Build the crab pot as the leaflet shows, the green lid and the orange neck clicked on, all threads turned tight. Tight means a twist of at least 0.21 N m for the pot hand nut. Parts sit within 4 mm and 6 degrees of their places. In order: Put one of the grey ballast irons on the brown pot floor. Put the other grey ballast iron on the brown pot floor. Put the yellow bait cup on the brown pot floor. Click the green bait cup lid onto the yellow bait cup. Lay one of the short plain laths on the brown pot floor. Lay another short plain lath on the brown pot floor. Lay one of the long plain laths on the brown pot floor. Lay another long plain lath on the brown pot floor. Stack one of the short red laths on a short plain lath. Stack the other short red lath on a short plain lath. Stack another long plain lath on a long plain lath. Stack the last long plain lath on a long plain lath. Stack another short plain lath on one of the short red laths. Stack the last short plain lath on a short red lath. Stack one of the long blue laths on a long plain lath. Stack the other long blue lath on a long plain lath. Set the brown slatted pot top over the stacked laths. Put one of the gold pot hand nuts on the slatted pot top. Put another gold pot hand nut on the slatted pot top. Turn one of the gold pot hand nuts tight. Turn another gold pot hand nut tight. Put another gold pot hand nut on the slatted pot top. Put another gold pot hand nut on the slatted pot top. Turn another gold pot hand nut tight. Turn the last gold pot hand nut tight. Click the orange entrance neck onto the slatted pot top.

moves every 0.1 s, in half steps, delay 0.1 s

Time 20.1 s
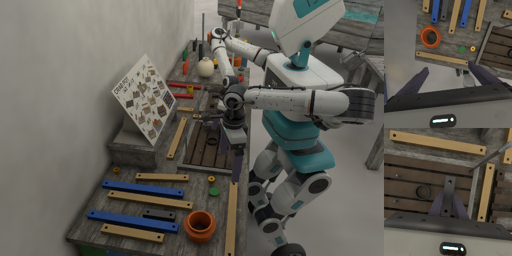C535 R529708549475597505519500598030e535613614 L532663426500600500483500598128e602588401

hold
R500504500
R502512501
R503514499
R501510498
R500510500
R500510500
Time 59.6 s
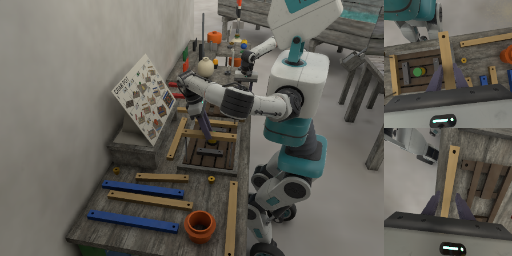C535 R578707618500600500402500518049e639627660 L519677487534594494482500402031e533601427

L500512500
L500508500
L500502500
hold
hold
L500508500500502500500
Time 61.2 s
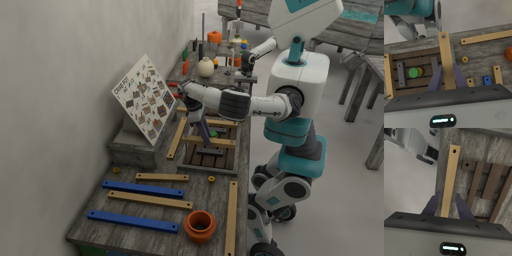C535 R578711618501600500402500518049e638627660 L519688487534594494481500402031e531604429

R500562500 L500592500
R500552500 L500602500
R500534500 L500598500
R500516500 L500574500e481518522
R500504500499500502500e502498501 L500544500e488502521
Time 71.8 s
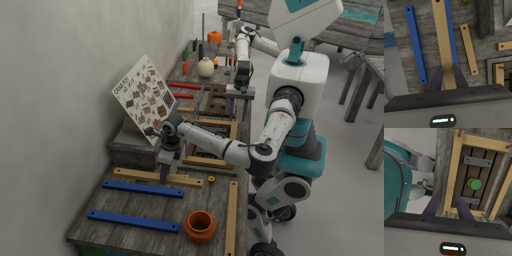C535 R558681539499600499402499519046e572606613 L479689446482598503519500598031e552639404

R542452607 L580432561499506497500
R544460610 L575438571501516498500
R544468610e585500593 L571444581501530498500
R545474613e597506590 L561450593501546498500
R545480613e604518585 L551458605501562498500
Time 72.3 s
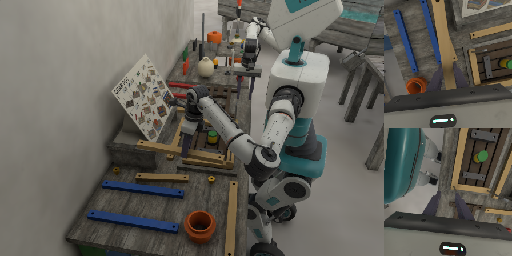C535 R568671566499600499402499519046e595605640 L497674464483598506535501594031e550633405

R545488608e605528574 L536468613501574498500
R543494599e601532559 L522480620501582498500
R531504573e577528539 L509490625501584498500
R518510543e546518521 L498498624503586499500
R507508519 L490506623503584499500
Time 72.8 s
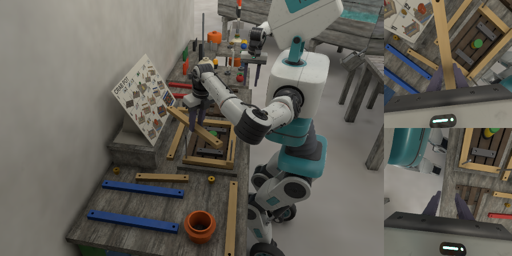C535 R579669590499600499402499519046e619613654 L504667495492599514589501546031e539604420

L487514621504578500500
L486520612504566500500e442478594
L487526595503554499500e449496584
L491528564503536499500
L496526533502518501500
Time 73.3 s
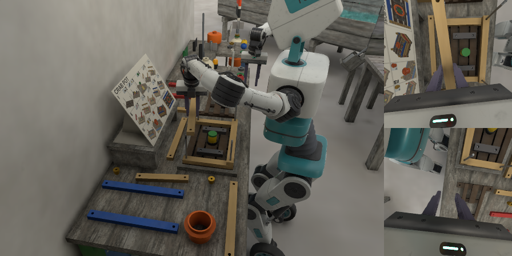C535 R579669592500600500402500519046e619613654 L500673524503599516599499484031e525598443

L500516515504506502500
hold
hold
L500500500
hold
L500506500
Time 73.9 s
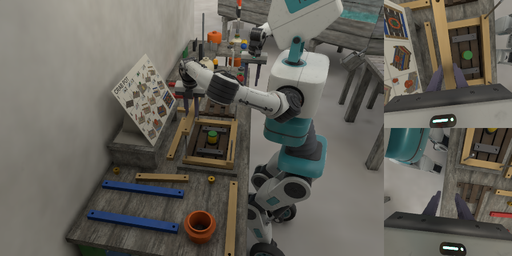C535 R579669592500600500402500519046e619613654 L500675526503598517598500481031e524599444

L497512501
L498514499
L500514500
L500514500
L500514500
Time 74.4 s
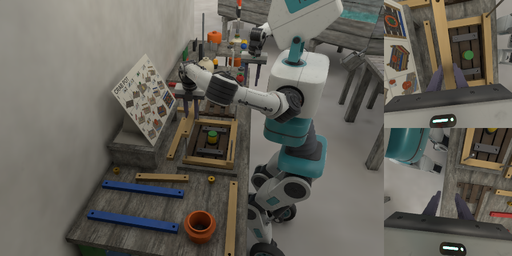C535 R579669592500600500402500519046e619613654 L500679526503598517598500481031e523600445

hold
hold
hold
L500506500
L500514500
L500520500
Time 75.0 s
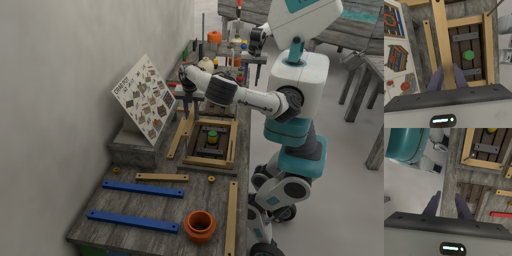C535 R579669592500600500402500519046e619613654 L500681526503598517598500481031e523601445

L500518500
L500512500
hold
hold
hold
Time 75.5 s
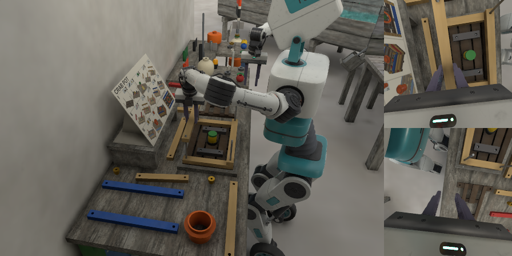C535 R579669592500600500402500519046e619613654 L500684526503598517598500481031e522601445

L500512500
L500530500
L500558500
L500580500
L500588500
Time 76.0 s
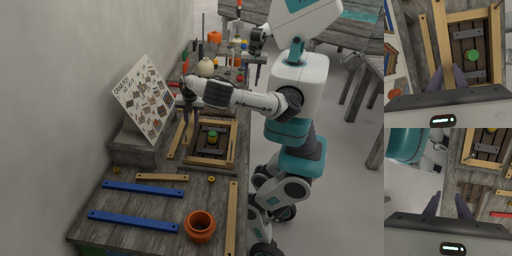C535 R579669592500600500402500519046e619613654 L499696526503598517598500481031e520605447

L500582500
L500560500500500500500
L500536500500500500515
L500516500
hold
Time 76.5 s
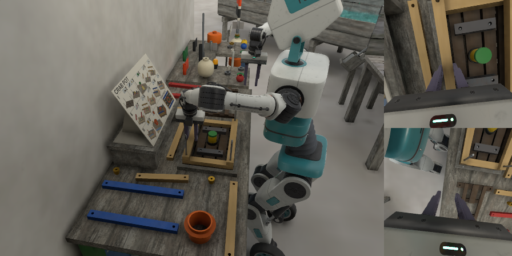C535 R579669592500600500402500519046e619613654 L499710526503598517598500481032e517610450

hold
hold
hold
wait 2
L501484498
L503464493
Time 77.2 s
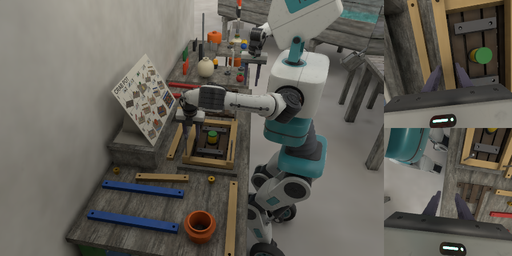C535 R579669592500600500402500519046e619613654 L500709526503598517598500481046e517610449

L514446469
L525434439e544466432
L537438414498504499500e557480409
R500500500 L539446399496510500500
L539458390494514499500
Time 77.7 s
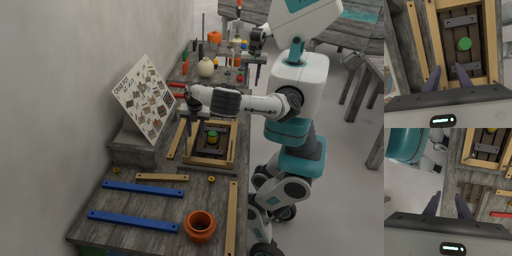C535 R579669592500600500402500519046e619613654 L507693508503599516597501478046e529606429

L537464385493516501500
L536470382491520500500
L532474381490522502500
L527480378490524502500
L524484379488524501500e560634466
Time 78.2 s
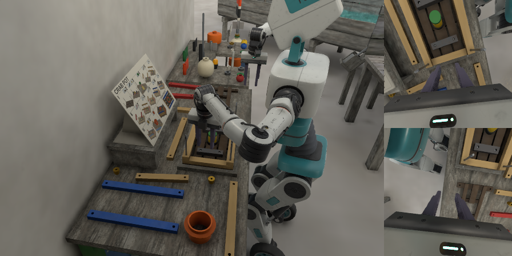C535 R579669592500600500402500519046e619613655 L516685476503599511592502460046e550634405

L519492399488520501500
L513496423490516502500
L510498434492514503500e540524490
L508500433493514501500e548494482
L509508418491516500500e563492478
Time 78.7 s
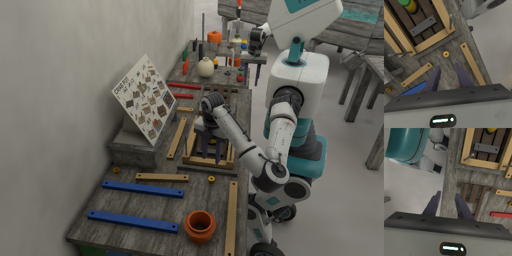C535 R579669592500600500402500519046e619613654 L520684454502600504584501446046e563650401

L506516408492516503500e574502481
L505522430494510504500e556516493
L503526464e534518498
L500520489498502499500e513508499
L499508497
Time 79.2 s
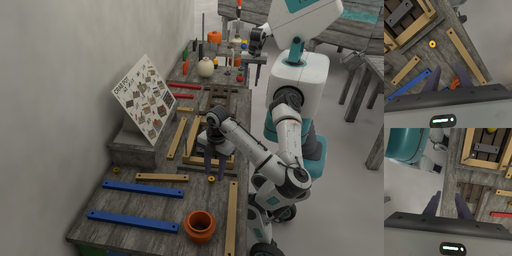C535 R579669592500600500402500519046e619613654 L521689439500600501579500439046e576653398

hold
hold
B500500501
B500500507
B500500519
B500500534
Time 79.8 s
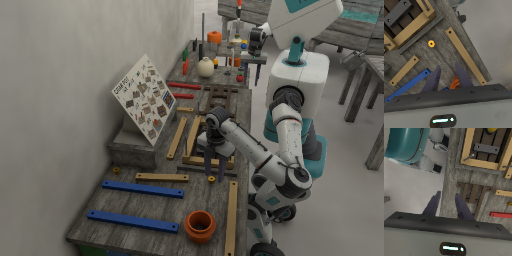C535 R577669591500600500401500516046e615613654 L523689437500600500581500441046e579652397

L501502498 B500500548
R499500497 B500500558
L503500499 B500500565
B500500570
B500500571
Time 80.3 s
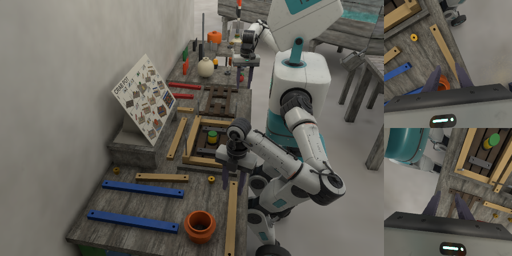C535 R565669580500600500400500497046e586613649 L542689418500600500591500458046e609653391

B500500567
B500500561
L500500500 B500500552
B500500541
R499500502 B500500527
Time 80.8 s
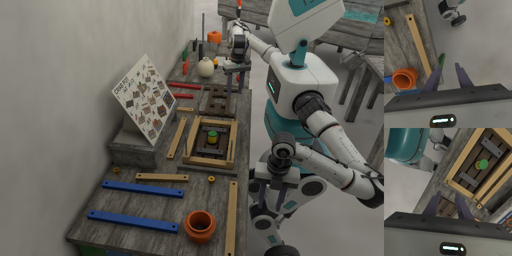C535 R552669563500600500404500472046e559613637 L570689401500600501598500481046e638653390

L497500501 B500500512
R501500503
hold
R500500500
L500500500
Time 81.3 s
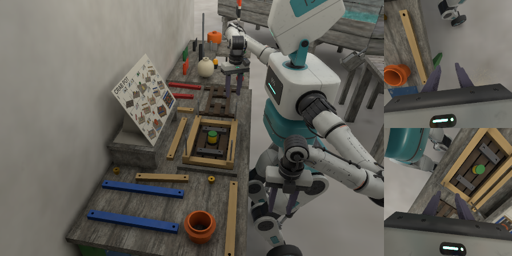C535 R552669562500600500405500470046e557613636 L572689400500600500599500483046e640652391

hold
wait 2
L497502501
L494504504502500501500
L489508506504500502500e491510500
L483512508504500502500e485516500
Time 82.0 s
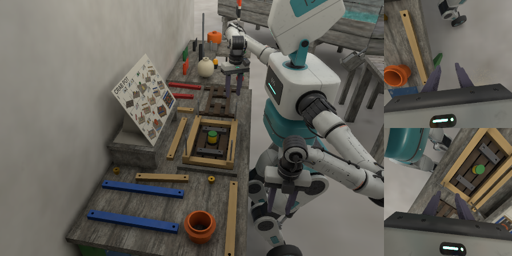C535 R552669562500600500405500470046e557613636 L570691401500600502599501483046e639653390

L477514512504500502500e479514497
L474516514506500501500e477514496
L470518517506500501500e473516497
L466520517505500502500e470518498
L463520518505500502500e468518499
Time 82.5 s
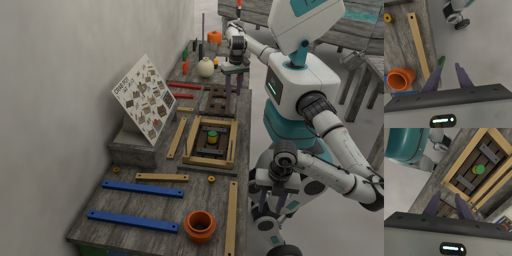C535 R552669562500600500405500470046e557613636 L563695405499600507599502483046e632657390

L460520521505500502500e463516499
L458518520504502502500e460512497
L459518519e460510497
L459516519e460506497
L459516517500500500500e461504498
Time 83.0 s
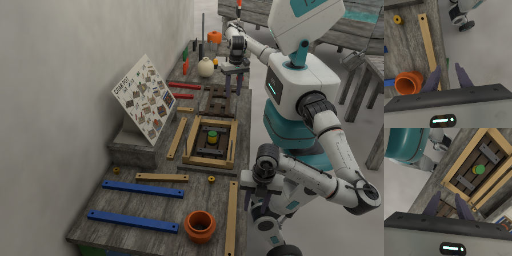C535 R552669562500600500405500470046e557613636 L552700410499600509598503483046e621660388

L463514514e461502500
L465512510497500501500e465500500
L465510508496500500500e466496498
L469508506496500500500e468494499
L474508504496500500500e474494499
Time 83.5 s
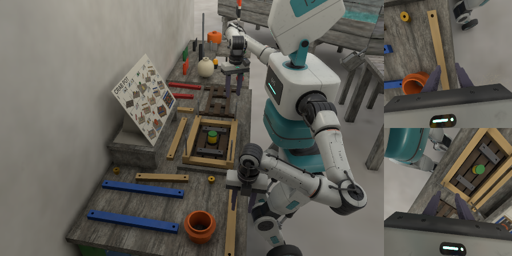C535 R552669562500600500405500470046e557613636 L542704413500600506598501483046e611659388

L478506499494500499500e478492499
L479504497494500499500e481490498
L484504497496498500500e486490498
L486504496496498500500e490492498
L491502496e495492498
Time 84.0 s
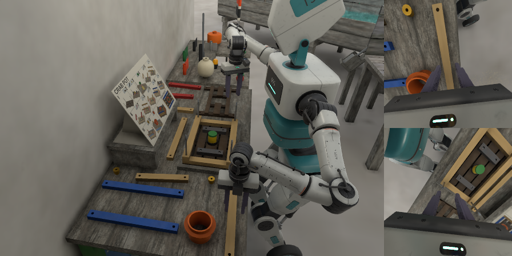C535 R552669562500600500405500470046e557613636 L537705412501600501599500483046e606656388

L495500498497500501500
hold
hold
hold
R495494511500500500503
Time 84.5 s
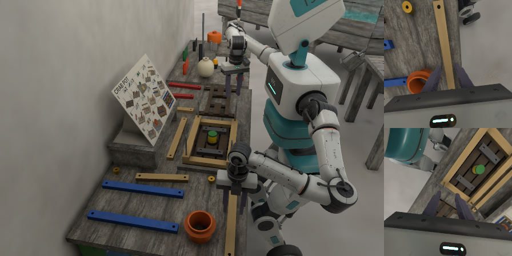C535 R552669562500600500405500470046e557613636 L537705412500600500599500483046e605656388

R488492527
R473500556
R458510582
R451516599500500500503
R448520604500502500503
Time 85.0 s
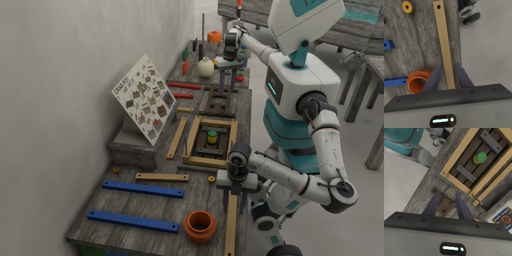C535 R543670579500600499404500470048e569621648 L537705412500600500599500483046e605656388

R448524606500512500500
R448526606500526500500
R448526604497540501500
R447526603496552500500
R445526602495564502500
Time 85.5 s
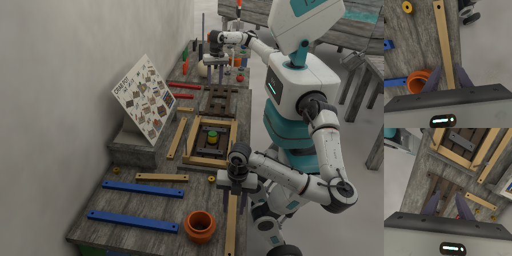C535 R527678611500600495400500505049e586629656 L537705412500600500599500483046e605656388

R445528602494570504500
R445530602492576503500
R445530602491582505500
R442530603494586508500
R442530603494588508500
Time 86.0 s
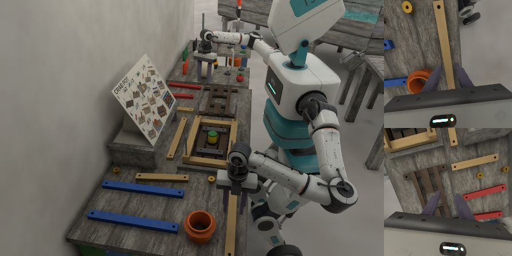C535 R514685637492599490425501566049e592632658 L537705412500600500599500483046e605656388

R440532602496588509500
R439532604498586510500
R441532605499584513500e482496496 Le500502500
R441534605499580513500
R440534607501572512500
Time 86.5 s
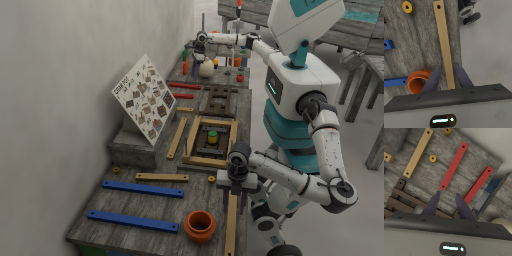C535 R498695669478598499502501600049e588632657 L537705412500600500599500483046e605656388

R444538604503560508500
R451536590504538506500
R456534577503518503500
R465532559503508503500
R475530535
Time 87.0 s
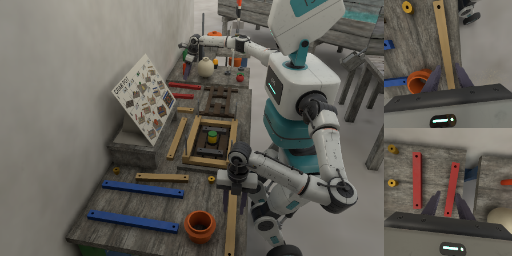C535 R488704689476597506526500596049e571635650 L537705412500600500599500483046e605656388

R486520516
hold
R496500500
hold
hold
R500510500
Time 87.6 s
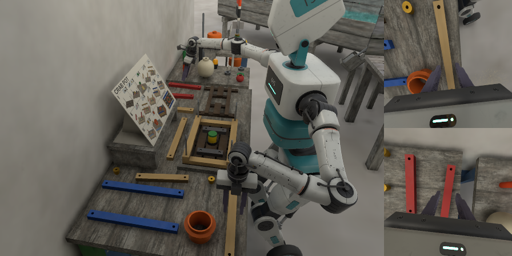C535 R486707691475597507527500596049e568636648 L537705412500600500599500483046e605656388

R500524500
R499542502
R497560501
R498560499
R500542500
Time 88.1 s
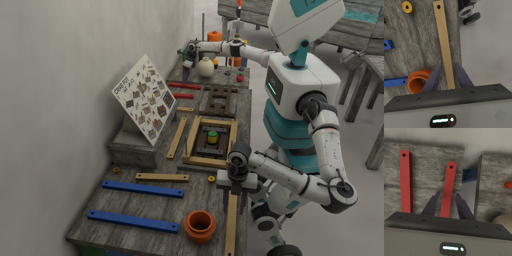C535 R486719691475597507527500596049e565641646 L537705412500600500599500483046e605656388

R500522500
hold
hold
R500500500500500500468
hold
R500500500
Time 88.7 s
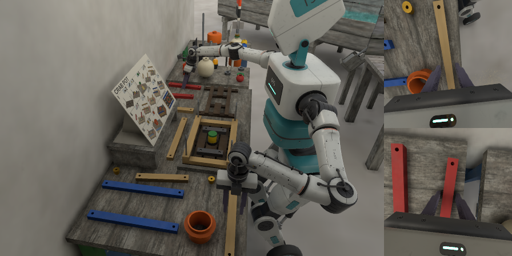C535 R486722692475597507527500596039e564643646 L537705412500600500599500483046e605656388

hold
hold
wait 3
R501484494
R503468484
R508450462
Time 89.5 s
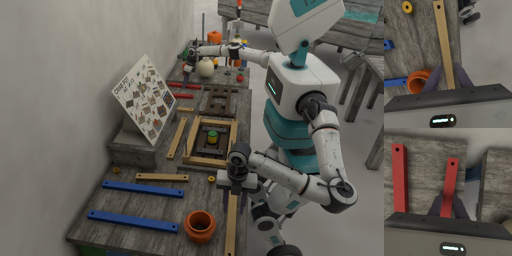C535 R486720691475597507527499596031e567640648 L537705412500600500599500483046e605656388

R515440439498498499500
R519434419
R521434404498498499500
R523438396498496499500
R524442394498496499500
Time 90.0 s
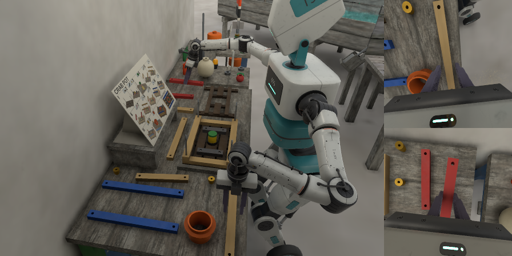C535 R491703670475596507525499597031e583634655 L537705412500600500599500483046e605656388

R523446392
R522448389498498499500
R522450389498496499500e501488498
R523454387e491484496
R522458385
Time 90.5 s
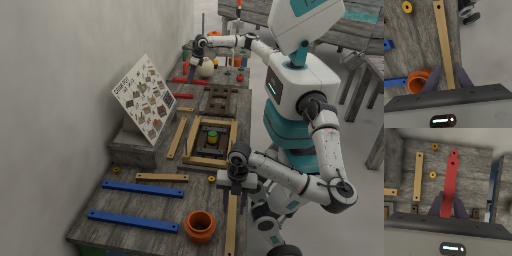C535 R497688641474596507523499597031e586631656 L537705412500600500599500483046e605656388

R522460385498496499500
R522462383
R522466383
R521468382499498497500e445476475
R521472382499496497500e440470468
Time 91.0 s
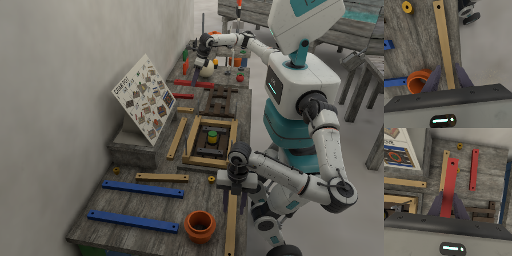C535 R504677606474596506521500598031e575627652 L537705412500600500599500483046e605656388

R521474382
R520476384
R519478381
R519480381498498499500
R517482380e432466423
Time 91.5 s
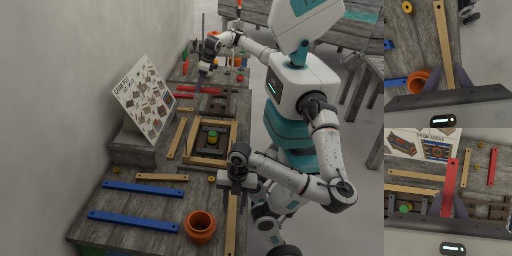C535 R509671573475597505519500598031e555619637 L537705412500600500599500483046e605656388

R516486382e437466416
R517490380e441470407
R515492379
R515494379
R513496379499498502500
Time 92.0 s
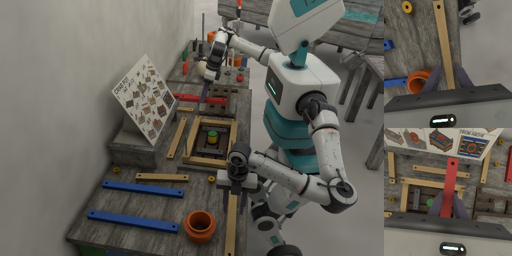C535 R514668540475597505519499598031e539611610 L537705412500600500599500483046e605656388

R512500380
R511504380
R509508379
R509512379
R506516384
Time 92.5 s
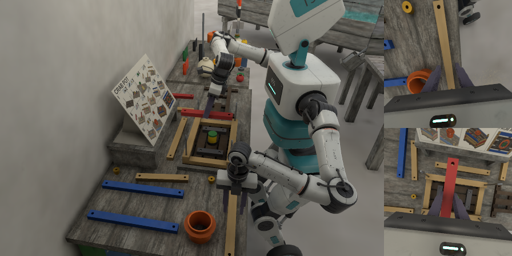C535 R517670506475597506519499598031e535609577 L537705412500600500599500483046e605656388

R504520394
R501520421
R499518453
R498512481
hold
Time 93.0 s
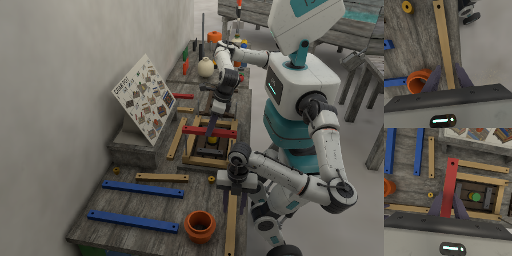C535 R517674488475597505519499598031e537612559 L537705412500600500599500483046e605656388

R498500499
hold
R500500500
R500506500
R499510502
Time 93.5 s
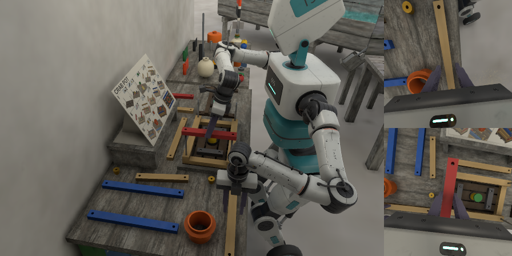C535 R517675488474597505518500598031e537612559 L537705412500600500599500483046e605656388

R499514502
R499514502500502500500
R500514500
R500514500
R500510500
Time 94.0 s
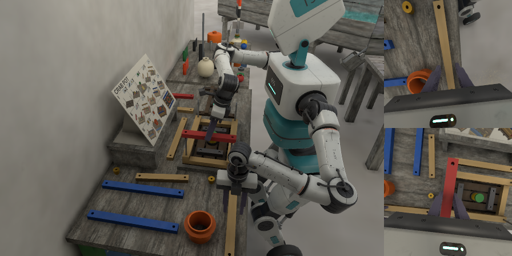C535 R517679488474597505519500598031e536614560 L537705412500600500599500483046e605656388

hold
hold
R500506500
R500514500
R500520500
R500520500
